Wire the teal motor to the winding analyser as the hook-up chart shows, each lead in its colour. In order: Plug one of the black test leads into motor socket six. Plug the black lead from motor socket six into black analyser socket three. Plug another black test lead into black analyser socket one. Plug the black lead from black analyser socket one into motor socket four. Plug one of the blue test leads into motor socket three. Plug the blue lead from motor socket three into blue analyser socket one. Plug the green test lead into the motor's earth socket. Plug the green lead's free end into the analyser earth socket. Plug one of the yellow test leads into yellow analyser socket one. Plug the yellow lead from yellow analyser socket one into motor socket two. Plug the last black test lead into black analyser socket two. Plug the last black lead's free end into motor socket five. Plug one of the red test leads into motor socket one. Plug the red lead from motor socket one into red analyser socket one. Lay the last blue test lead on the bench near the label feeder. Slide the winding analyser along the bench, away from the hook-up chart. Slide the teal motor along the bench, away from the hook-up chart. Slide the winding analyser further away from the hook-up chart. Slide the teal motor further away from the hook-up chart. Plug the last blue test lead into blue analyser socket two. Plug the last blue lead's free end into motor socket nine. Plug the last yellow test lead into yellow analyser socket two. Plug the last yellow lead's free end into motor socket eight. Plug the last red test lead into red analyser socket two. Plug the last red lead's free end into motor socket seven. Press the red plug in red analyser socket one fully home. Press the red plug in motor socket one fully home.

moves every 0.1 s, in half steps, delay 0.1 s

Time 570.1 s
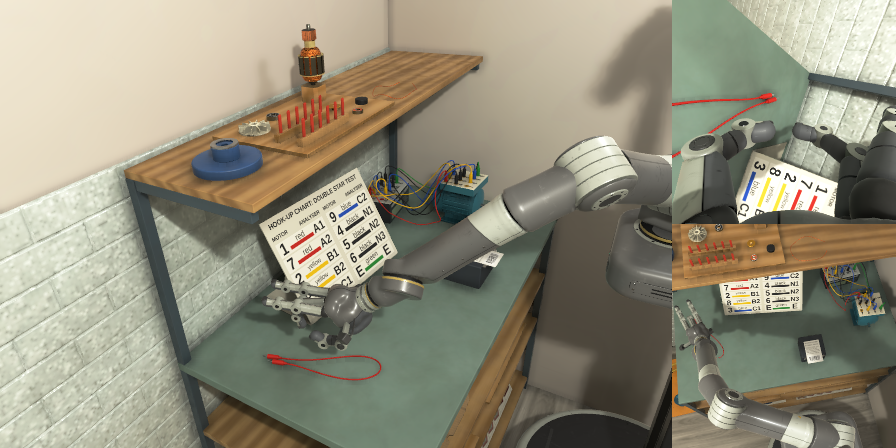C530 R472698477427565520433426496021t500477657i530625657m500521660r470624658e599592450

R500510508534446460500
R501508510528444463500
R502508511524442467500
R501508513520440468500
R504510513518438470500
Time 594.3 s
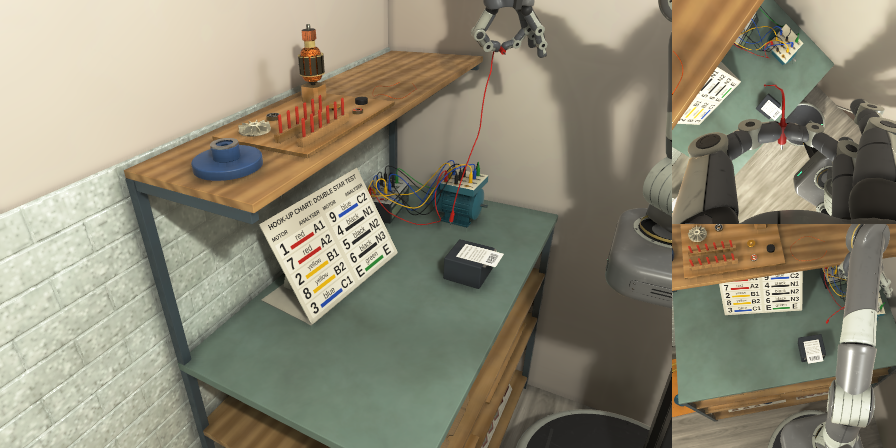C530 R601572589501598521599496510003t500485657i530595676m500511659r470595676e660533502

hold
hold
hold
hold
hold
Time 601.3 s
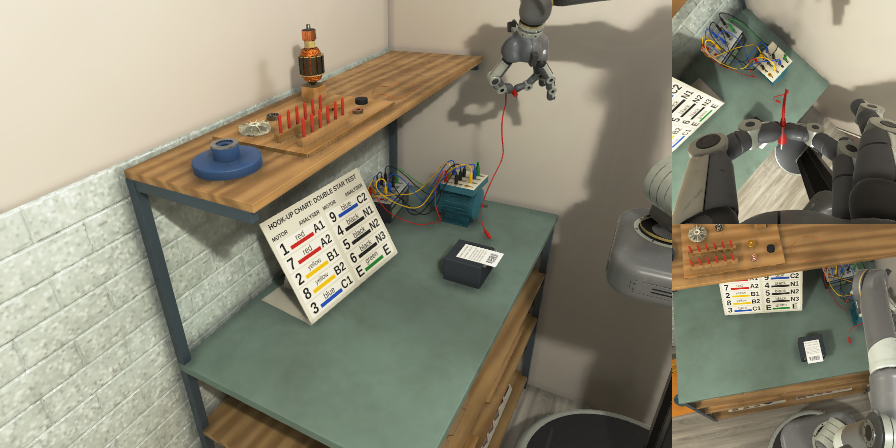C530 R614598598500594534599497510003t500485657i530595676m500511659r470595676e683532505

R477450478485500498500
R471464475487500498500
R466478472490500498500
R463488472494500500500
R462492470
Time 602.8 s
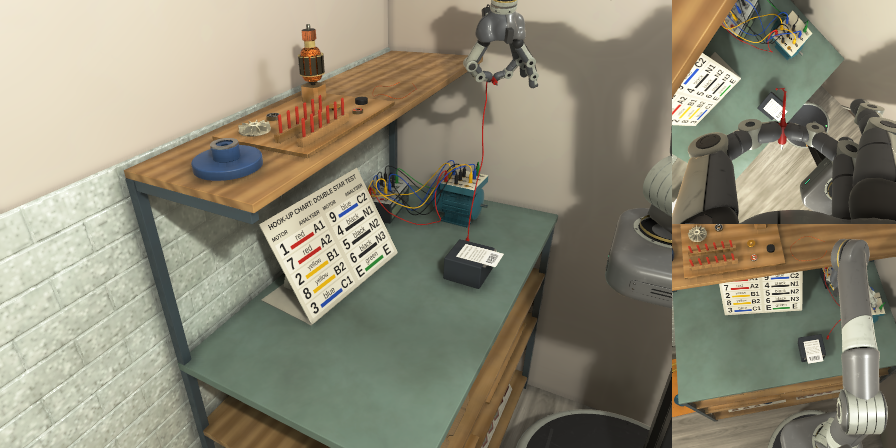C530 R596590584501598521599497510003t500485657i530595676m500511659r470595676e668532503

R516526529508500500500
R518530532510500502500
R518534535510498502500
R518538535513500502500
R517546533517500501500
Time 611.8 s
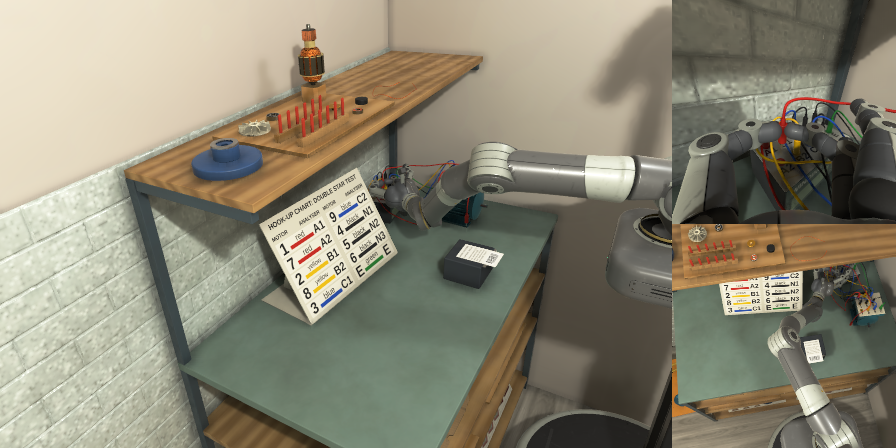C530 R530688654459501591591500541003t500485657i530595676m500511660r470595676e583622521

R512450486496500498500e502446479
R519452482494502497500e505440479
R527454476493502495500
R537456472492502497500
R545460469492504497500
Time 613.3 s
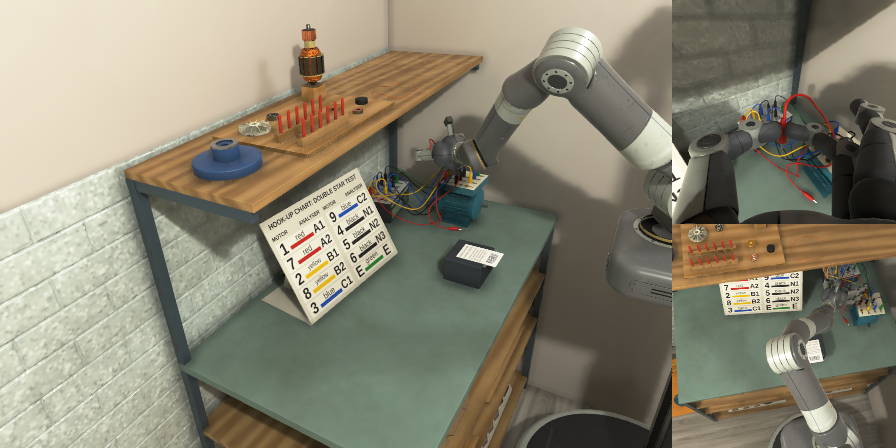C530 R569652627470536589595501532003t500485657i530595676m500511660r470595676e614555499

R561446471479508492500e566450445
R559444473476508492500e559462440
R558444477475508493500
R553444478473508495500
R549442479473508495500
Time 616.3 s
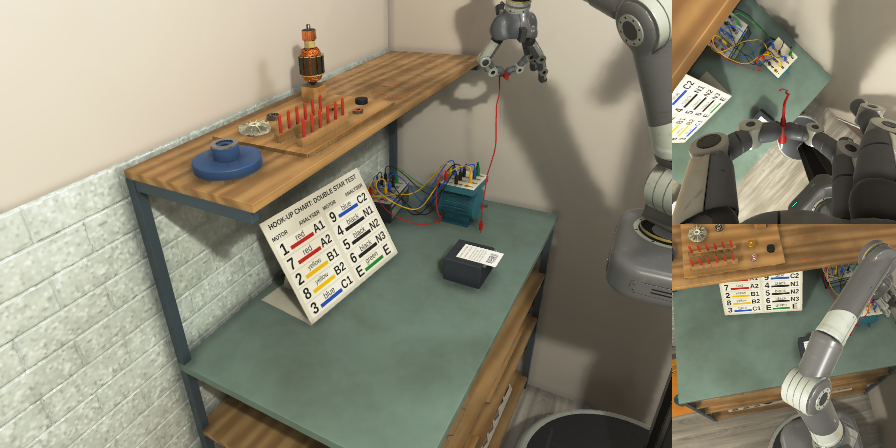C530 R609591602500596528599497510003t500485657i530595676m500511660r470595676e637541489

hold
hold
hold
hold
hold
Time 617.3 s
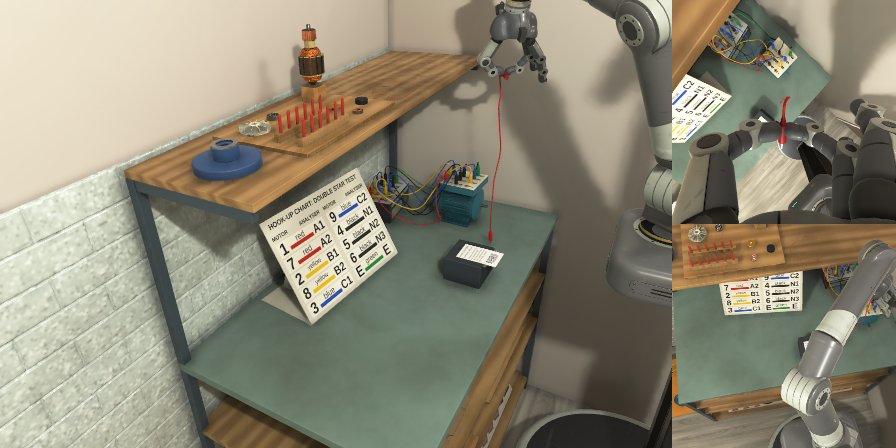C530 R609591602500596528599497510003t500485657i530595676m500511660r470595676e637541489

Rt500517490m500473481
hold
hold
hold
hold
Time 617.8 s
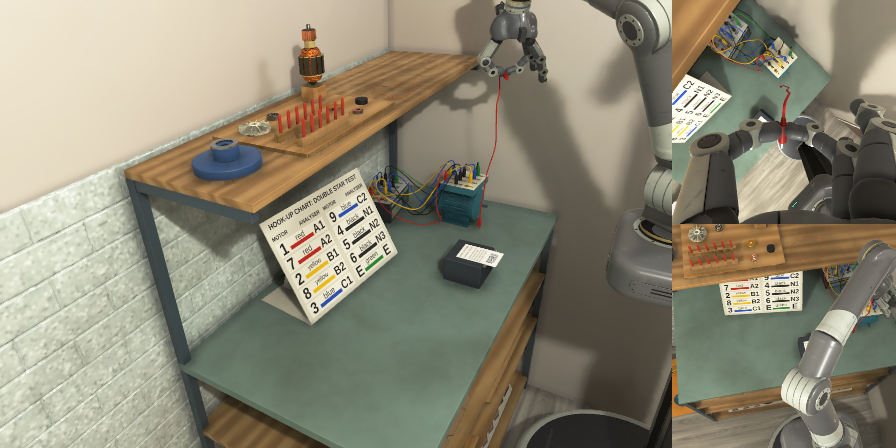C530 R609591602500596528599497510003t500485658i530595676m500511661r470595676e637541489

hold
hold
hold
hold
hold
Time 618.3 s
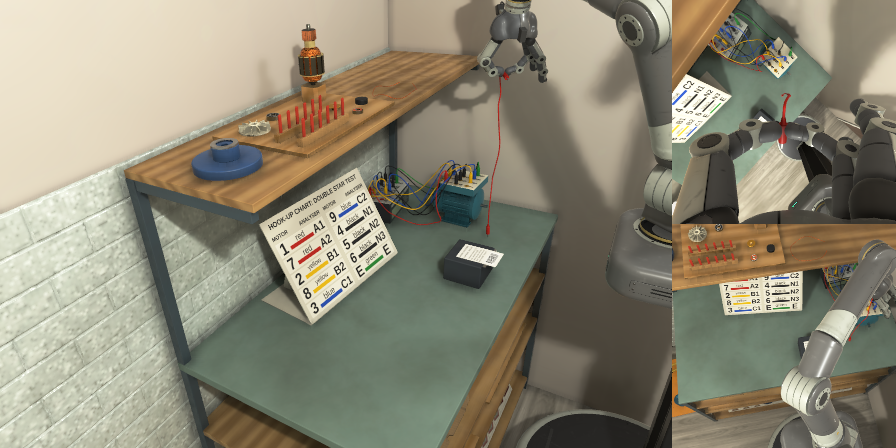C530 R609591602500596528599497510003t500485658i530595676m500511661r470595676e637541489

hold
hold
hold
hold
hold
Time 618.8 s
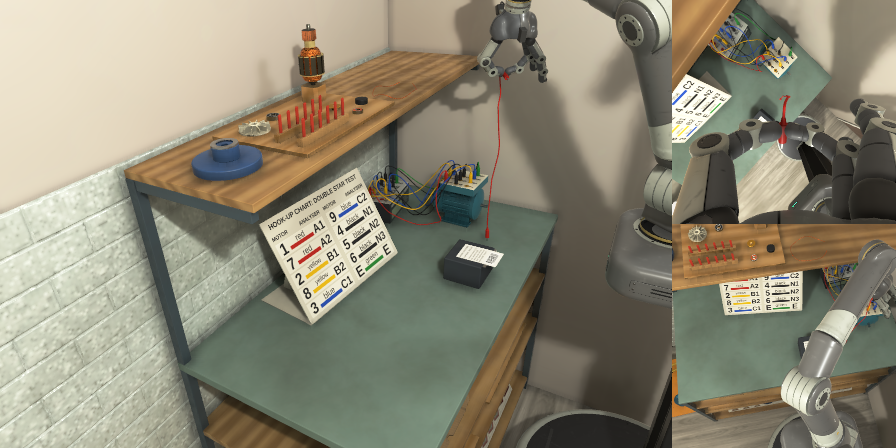C530 R609591602500596528599497510003t500485658i530595676m500511661r470595676e637541489

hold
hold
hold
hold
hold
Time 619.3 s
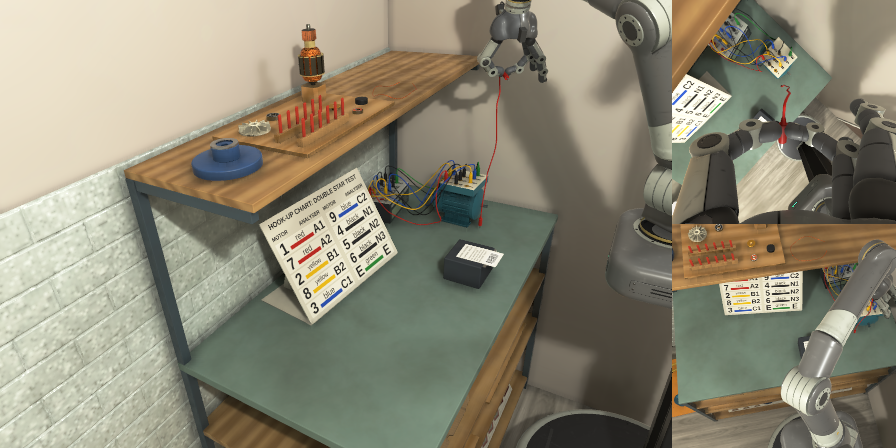C530 R609591602500596528599497510003t500485658i530595676m500511661r470595676e637541489

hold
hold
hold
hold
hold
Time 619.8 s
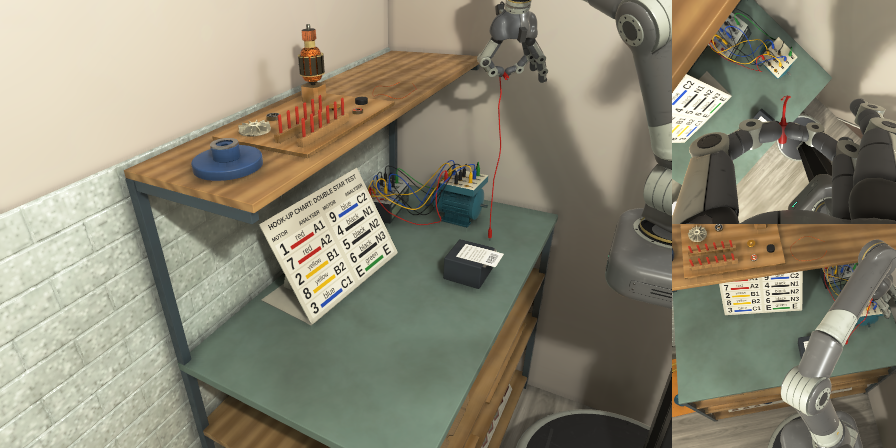C530 R609591602500596528599497510003t500485658i530595676m500511661r470595676e637541489

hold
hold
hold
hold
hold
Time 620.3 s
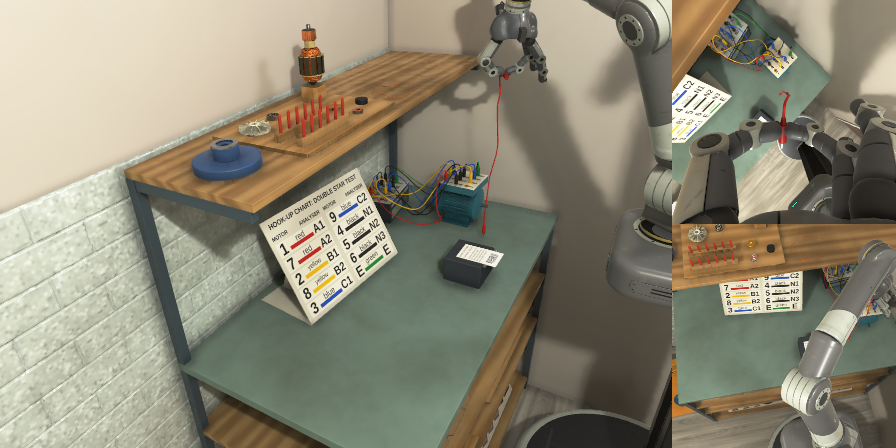C530 R609591602500596528599497510003t500485658i530595676m500511661r470595676e637541489

R487492482
R475486464
R468486451499500499500
R465490448496500498500
R464496452
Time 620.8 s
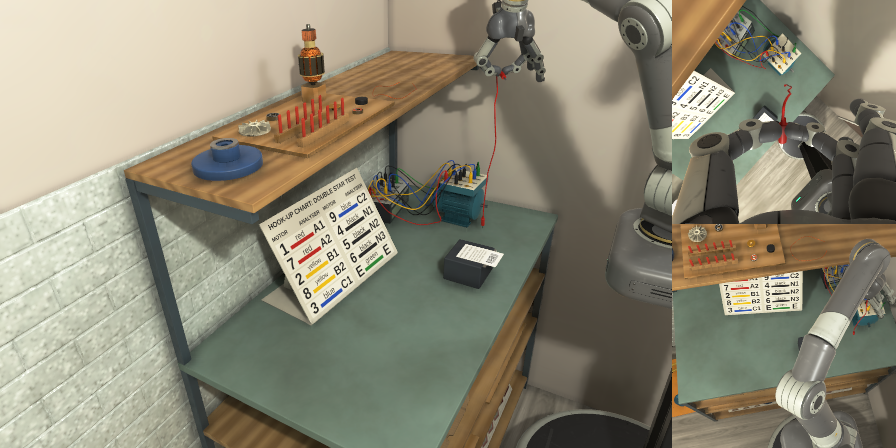C530 R604589595500596528599497511003t500485658i530595676m500511661r470595676e636541485

R467500455
R471504459
R476510468
R485518481500500500500e498504483
R490524493503500500500e498504483
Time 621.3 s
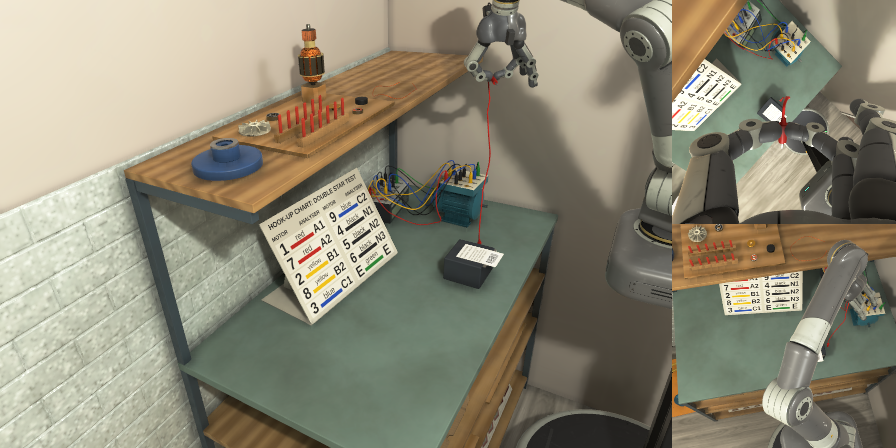C530 R595590583501596527599496510003t500485658i530595676m500511661r470595676e634544476

R493528498506500500500
R493534504508500500500
R493542507510500502500
R491548508513500502500
R490552507511498503500
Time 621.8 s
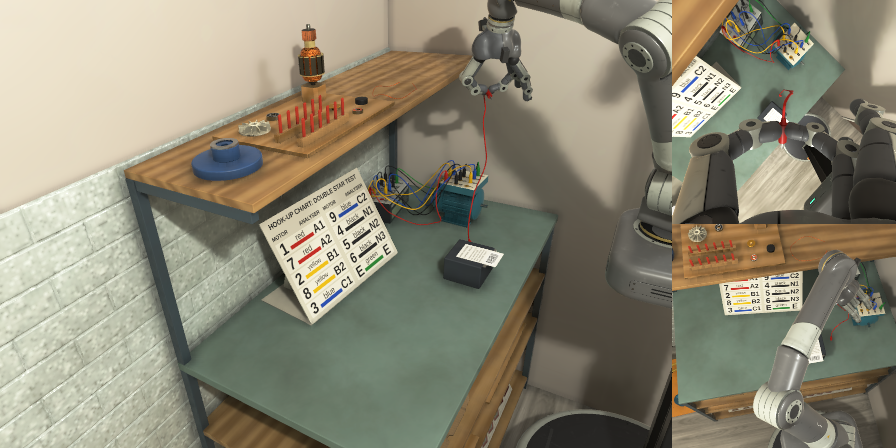C530 R593600583500594533599497510003t500485658i530595676m500511661r470595676e630548469

R486558508508498503500
R479574519513492502500
R473588533518486502500e481516488
R470586541522480504500
R470578547525476504500
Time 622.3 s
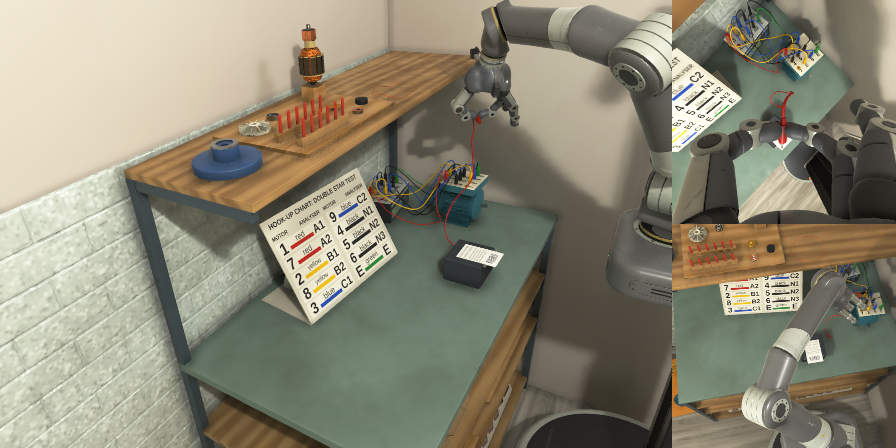C530 R587620589495589544598497518003t500485658i530595676m500511661r470595676e625552466

R468570545527476505500
R464564538528478507500
R463558531527480508500
R466554525525484510500
R472548523525488512500
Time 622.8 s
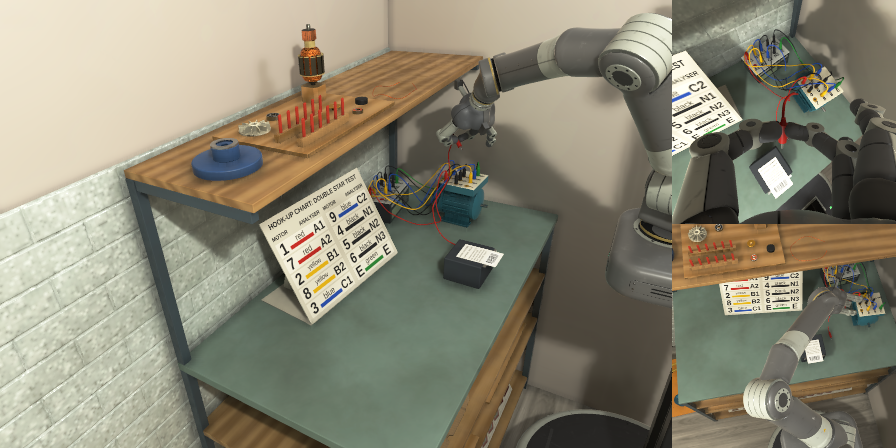C530 R578636600482578560593495535003t500485658i530595676m500511661r470595676e623552470

R474544519523490514500
R477536513522492512500
R478532512521494511500
R478530509521496511500e518484573
R477528510521496514500e497498559
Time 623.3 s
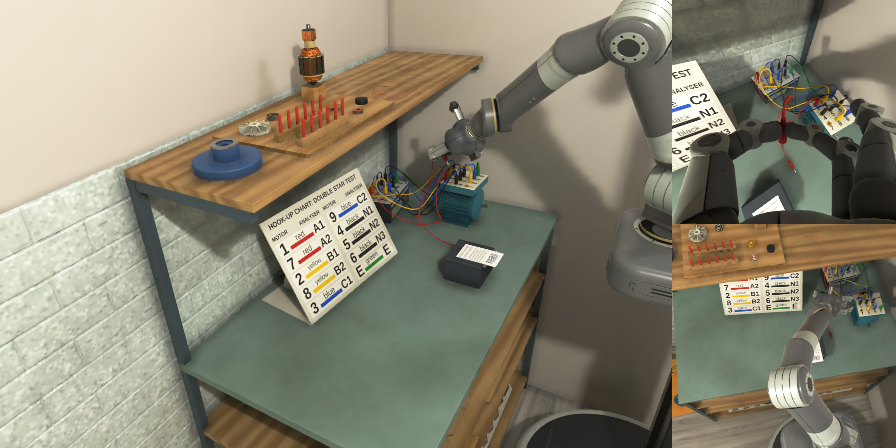C530 R570649606469560574591496542003t500485658i530595676m500511661r470595676e629544490

R471530510525496515500
R468536510528496518500
R465542513530496518500
R462544518532498520500
R458544525530498518500
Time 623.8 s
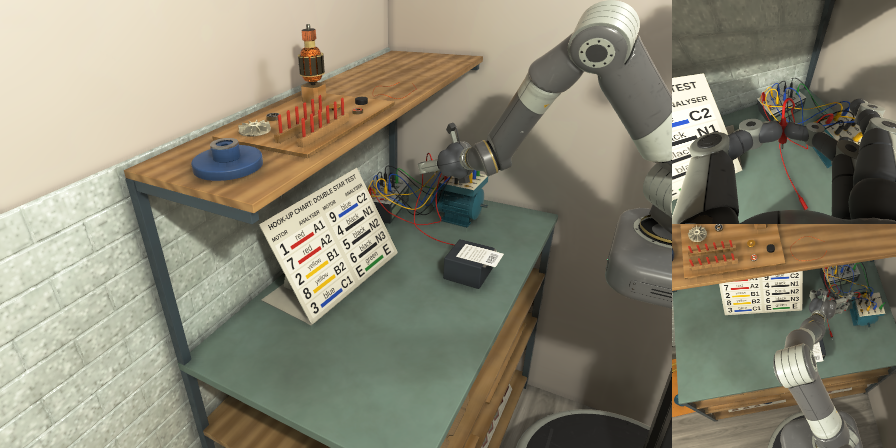C530 R562658609460534585590498544002t500485658i530595676m500511661r470595676e611557498

R458542531528500515500
R463534534519500512500
R472526531510498507500
R487512518
R497504506501500501500
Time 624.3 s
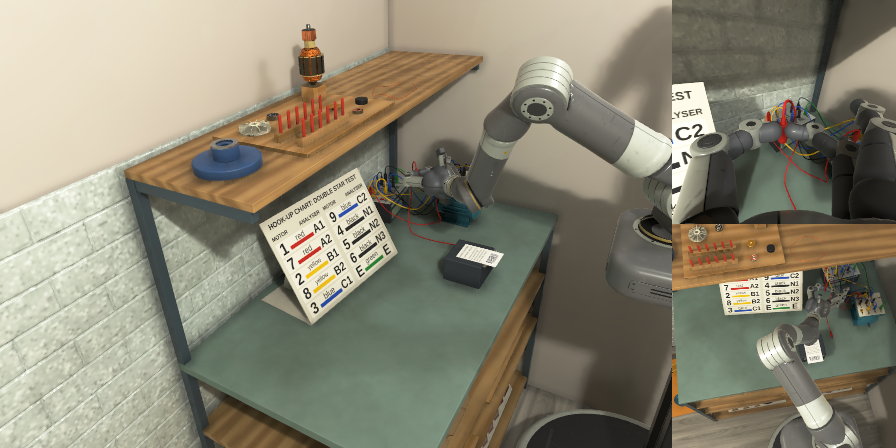C530 R552667618456515589590500544003t500485658i530595676m500511661r470595676e595576502

hold
hold
hold
hold
R500498500
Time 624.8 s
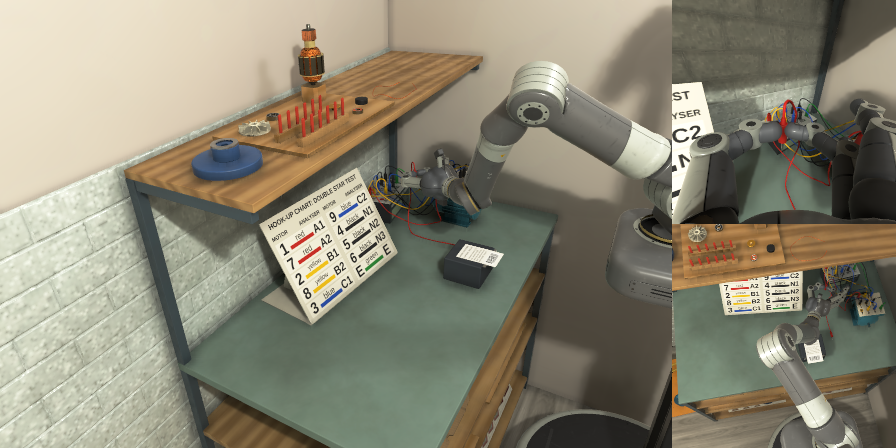C530 R552667618456514589590501544003t500485658i530595676m500511661r470595676e595576502

hold
R501498501
hold
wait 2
R485502525503500500500
R470506550504502502500
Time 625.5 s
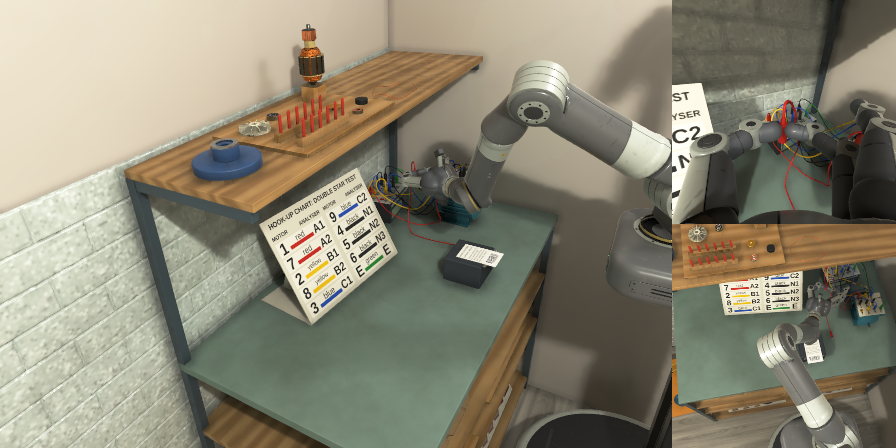C530 R552667618456514589590501544003t500485658i530595676m500511661r470595676e595576502

R462512562504502502500
R462512562506502503500
R463514561506502503500
R462520562507502502500
R462528562508502503500
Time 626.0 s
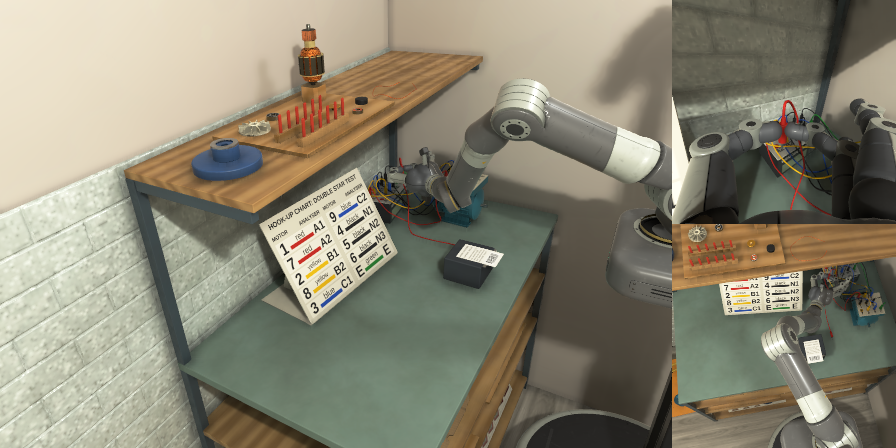C530 R541670636458508590591500542003t500485658i530595676m500511661r470595676e589591513

R465534557507502505500
R470542550506500503500
R474548543504500502500e487574531
R479554536503500500500
R482558528503500500500
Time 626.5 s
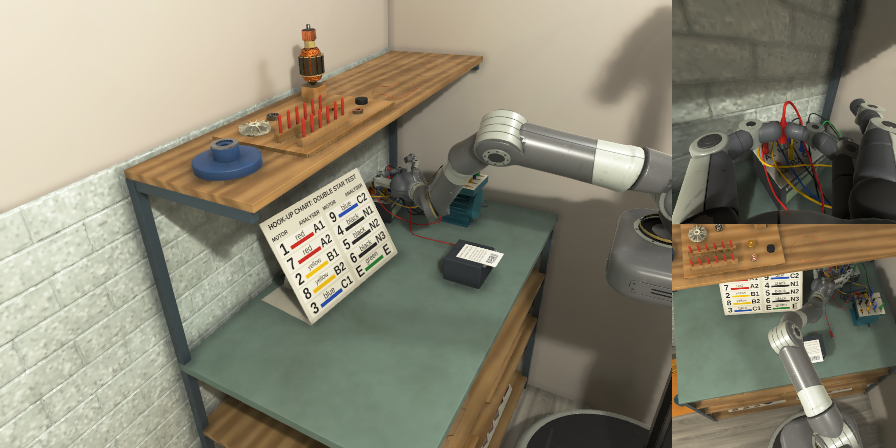C530 R532681650459502591591500541003t500485658i530595676m500511661r470595676e585611523

R488560525
R488556519501500501500
R494534511
hold
hold
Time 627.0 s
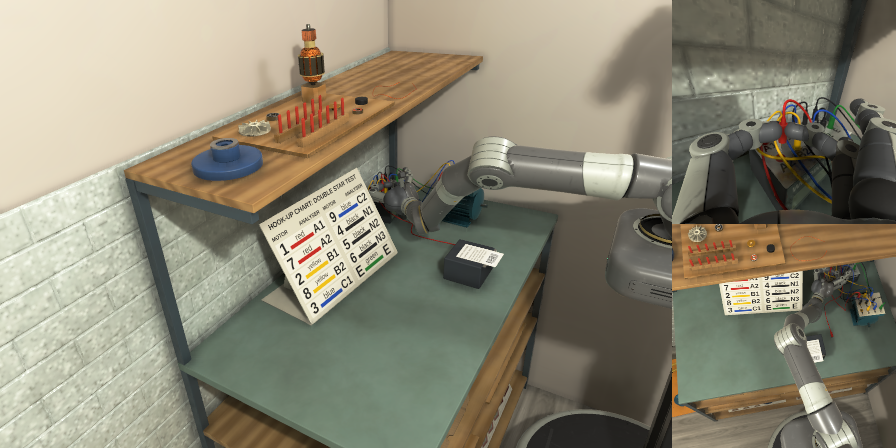C530 R529694655460500592592501540003t500485658i530595676m500511661r470595676e585623528

hold
hold
hold
R499514496
R499528493
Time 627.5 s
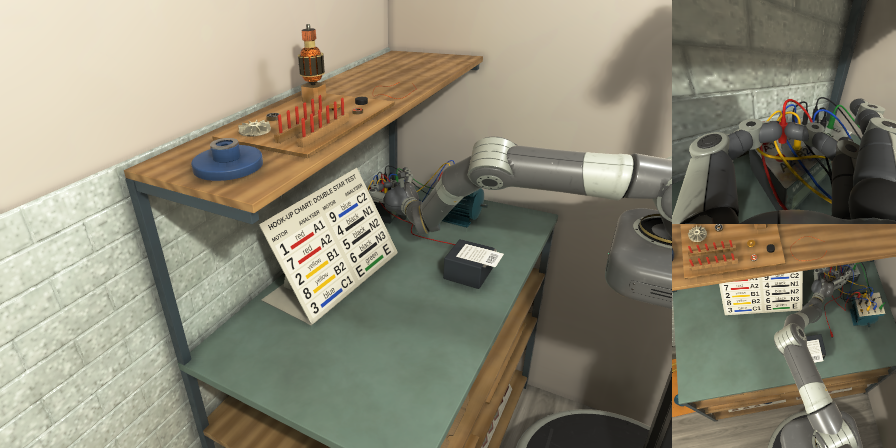C530 R529693655460500591591501540003t500485658i530595676m500511661r470595676e585624528

R499526499
R497512506
R497506508
R498508507
R499510501
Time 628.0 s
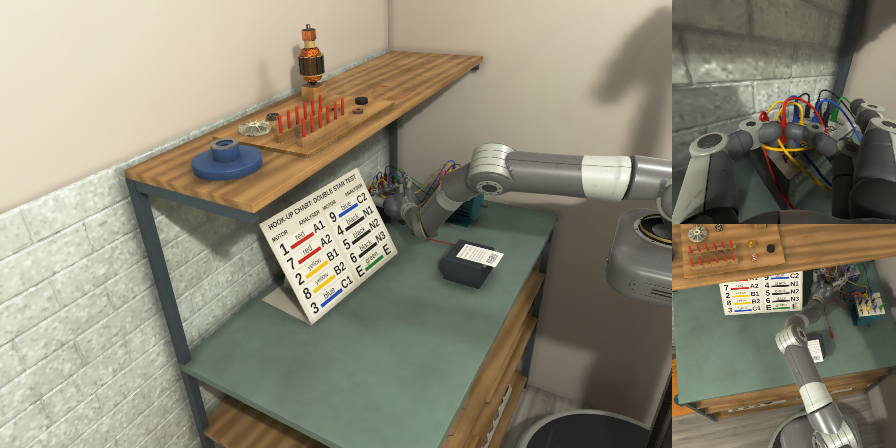C530 R529698655460500592592501540003t500485658i530595676m500511661r470595676e585627529

R500512500
R500514500
R501514499
R501514499
R500512500
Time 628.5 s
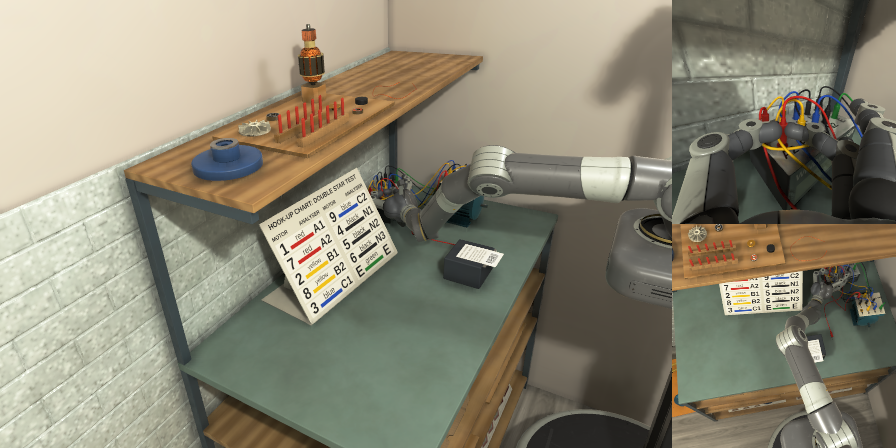C530 R529700655460500591591500540003t500485658i530595676m500511661r470595676e585629530

hold
hold
R500504500
R500500500t500512493i500508497m500480487r500508496
Rt500503497i500516491m500494495r500517491
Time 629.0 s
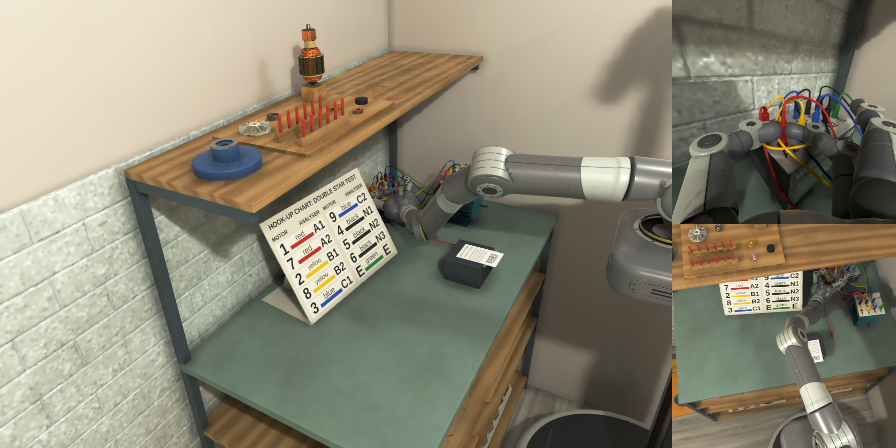C530 R529700655460500591591500540003t500485658i530596675m500511661r470596676e585629530

R500496500t500496500i500522487m500505499r500525485
R500482500t500495500m500507499r500517489
R500468500t500495500i500513491m500507500r500514489
R499474499i500510492r500508493
Rt500499500m500501500
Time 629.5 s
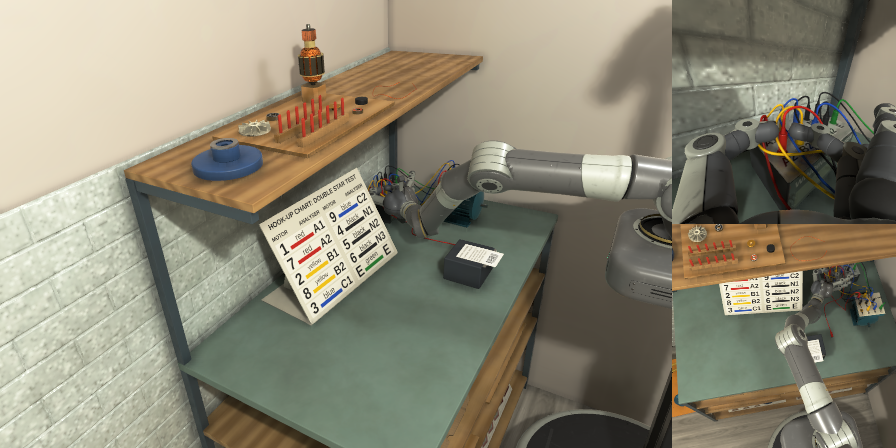C530 R529696655460500591591501540015t500480658i530621660m500518660r470622659e585625529

R500500500
Rm500499500
hold
Rt500505500m500496500
Rm500495500
hold
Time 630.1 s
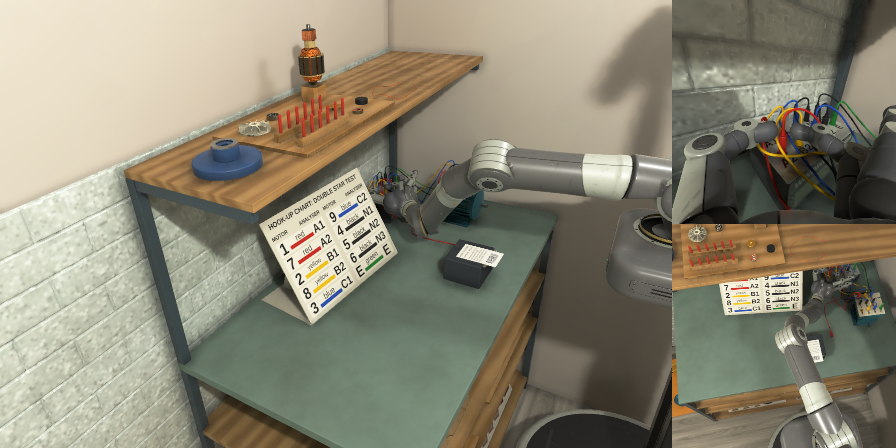C530 R529696655460500591591501540011t500482658i530625657m500516660r470625657e585625529

Rt500504500m500495500
Rm500495500
Rt500503500m500495500
Rt500504500m500496500
Rt500504500m500497500
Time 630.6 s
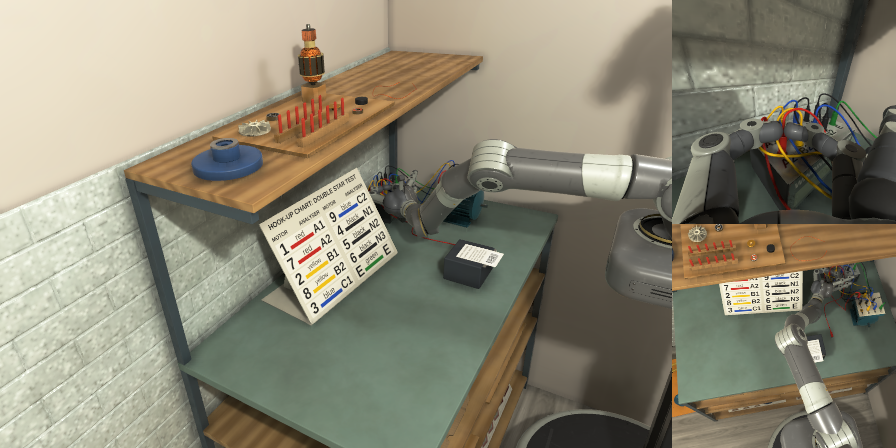C530 R529696655460500591591501540000t500487658i530625657m500509660r470625657e585625529

Rt500501500m500499500
R500506500t500505496i500497503m500490494r500497503
R500514500t500510493i500493506m500482488r500493506
R501520499t500515489m500475482
R503528497t500516489i500492506m500474481r500492506
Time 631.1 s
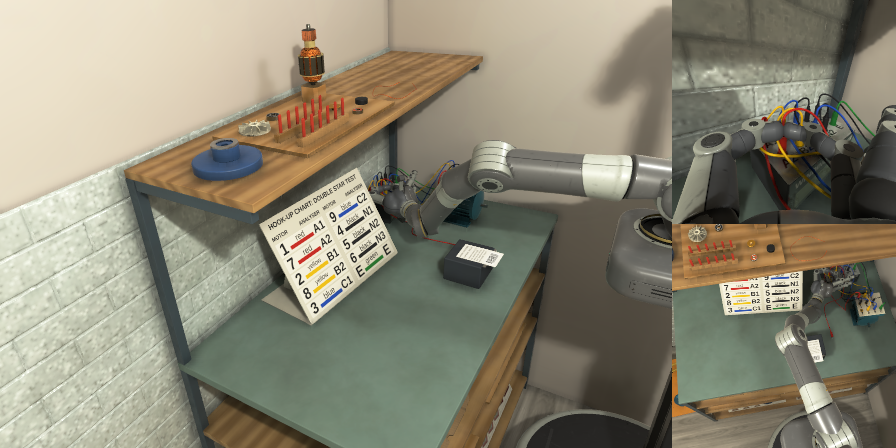C530 R529696655459499591591501541000t500488658i530621661m500508660r470621661e585626529

R503536497i500492506r500492506
R504542496t500516489i500492506r500492506
R503536494i500492505m500473481r500492505
R503538494i500492505r500492505
R500538494i500492505m500473480r500492505
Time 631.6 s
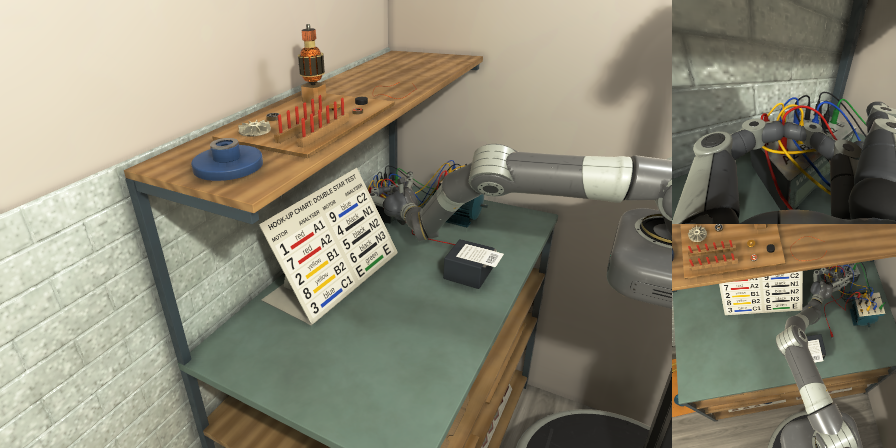C530 R529697655459498591591501541000t500489658i530609669m500508661r470609669e585628530

R499538496t500517488i500492505r500492505
R500538500i500493504r500493504
R501538501
R504538502
R507536499
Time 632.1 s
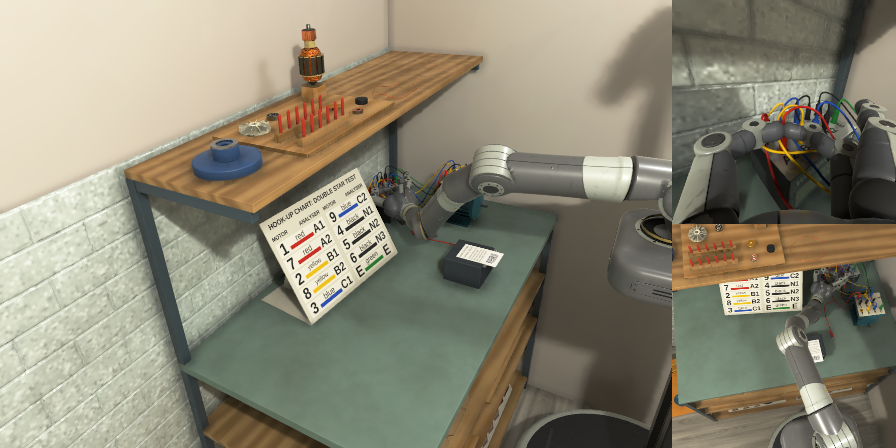C530 R529697655459498591591501541000t500489658i530599675m500508661r470599675e585628530

R506528497i500498501r500498501
R503518497
R501516499
hold
hold
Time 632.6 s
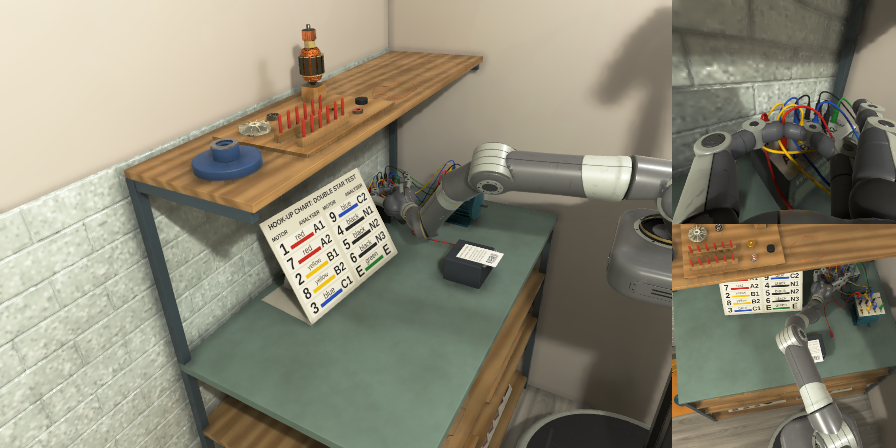C530 R529697655459499591591501541000t500489658i530598676m500508661r470598676e585627529

R501508499t500515489i500502499m500476482r500502499e496506490
R500502500t500506495i500512493m500488491r500512493e498498491
R499500499t500495499i500517490m500504497r500517490
R500498500t500492500i500522485m500510499r500522485
R500494500t500491501i500518487m500511500r500518487
